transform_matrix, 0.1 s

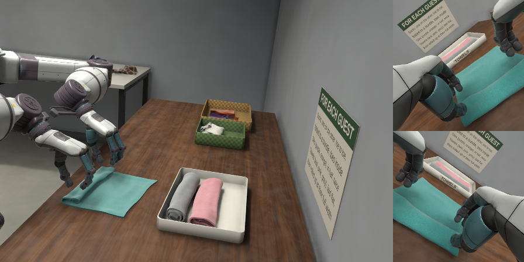R 651 -134 865, 19 -2 -98, 98 -4 19, 30, tips 21 33 153, 30 83 155, 6 84 155. L 674 45 865, 19 -2 -98, -96 19 -19, 30, tips 22 -32 153, 30 -83 154, 6 -83 154. Base. Camera 1093 -1069 1402, -10 94 -33, 99 14 9
right matrix: 0.039 0.982 0.186 0.651 0.999 -0.035 -0.023 -0.134 -0.016 0.187 -0.982 0.865; gripper: 0.030; thumb: 0.021 0.033 0.153; index: 0.030 0.083 0.155; middle: 0.006 0.084 0.155
left matrix: -0.192 -0.964 0.187 0.674 -0.981 0.191 -0.024 0.045 -0.013 -0.188 -0.982 0.865; gripper: 0.030; thumb: 0.022 -0.032 0.153; index: 0.030 -0.083 0.154; middle: 0.006 -0.083 0.154
base: 0.000 0.000 0.000

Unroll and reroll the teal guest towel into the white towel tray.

right matrix: 0.035 0.976 0.213 0.634 0.999 -0.031 -0.022 -0.133 -0.015 0.214 -0.977 0.858; middle: 0.006 0.083 0.154
left matrix: -0.182 -0.960 0.212 0.654 -0.983 0.180 -0.027 0.046 -0.013 -0.213 -0.977 0.858; thumb: 0.022 -0.033 0.153
